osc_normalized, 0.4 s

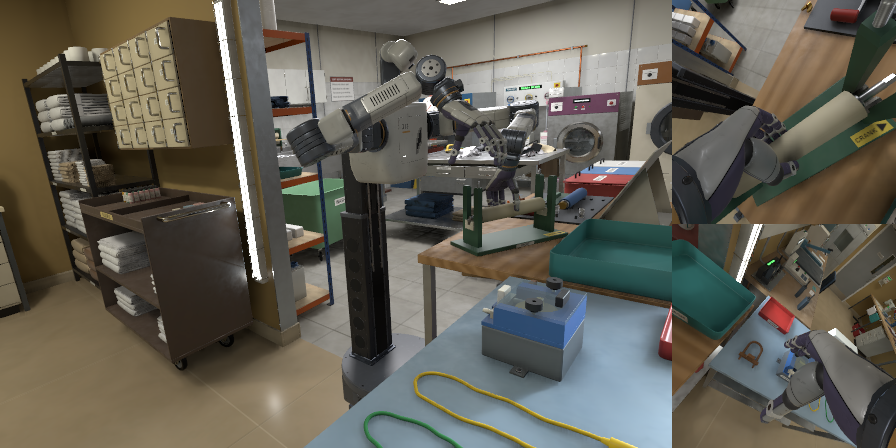R 518 -340 324, 0 0 -100, 100 0 0, 96, tips 15 -12 123, 21 106 124, 4 106 125, -13 107 122, -28 104 102. L 452 65 110, 34 -15 -93, 80 -46 37, 38, tips 16 -21 124, 21 -74 125, 4 -74 125, -13 -74 122, -28 -88 110. Base. Camera 926 -1238 444, -67 69 -26, 73 68 -8

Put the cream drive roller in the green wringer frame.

[0.000, 0.000, 0.000, 0.000, 0.000, 0.000, -1.00, 0.000, 0.000, 0.000, 0.000, 0.000, 0.000, 0.000, 0.000, 0.000, 0.000, 0.000, 0.000, 0.000, 0.000, 0.000, 0.003, 0.003, -0.076, 0.000, 0.000, 0.000, 0.51, 0.000, 0.000, 0.000, 0.000, 0.000, 0.000, 0.000, 0.000, 0.000, 0.000, 0.000, 0.000, 0.000, 0.000, 0.000, 0.000, 0.000, 0.000]
